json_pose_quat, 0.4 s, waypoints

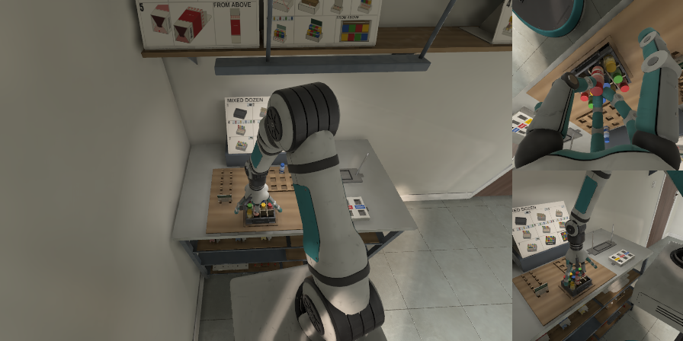R 501 87 142, 0 0 -100, 99 -12 0, 16, tips 0 -17 146, 88 -29 145, 9 12 146, -9 13 147, -100 -33 140. Base. Camera 19 174 961, 63 -11 -76, -17 -99 0
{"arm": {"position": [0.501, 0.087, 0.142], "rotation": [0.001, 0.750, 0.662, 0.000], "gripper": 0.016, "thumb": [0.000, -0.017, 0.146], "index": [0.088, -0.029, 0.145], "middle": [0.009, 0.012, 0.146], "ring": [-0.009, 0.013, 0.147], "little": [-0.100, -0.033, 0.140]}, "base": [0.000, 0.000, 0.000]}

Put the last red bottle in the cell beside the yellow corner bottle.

{"arm": {"position": [0.503, 0.087, 0.133], "rotation": [0.009, 0.750, 0.662, -0.010], "gripper": 0.002, "thumb": [0.000, -0.008, 0.142], "index": [0.089, -0.029, 0.145], "middle": [0.005, 0.007, 0.143], "ring": [-0.005, 0.006, 0.143]}, "base": [0.000, -0.001, 0.000]}
